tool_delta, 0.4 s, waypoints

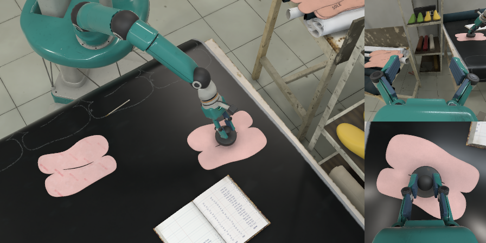R 166 1548 872, 43 83 -35, -63 0 -78, 28. L 158 1368 1567, 60 7 -80, -80 17 -58, 96. Camera 2357, 1 86 51, 100 -1 0

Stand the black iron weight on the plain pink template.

R496497506500500500519 L500501500500500500500
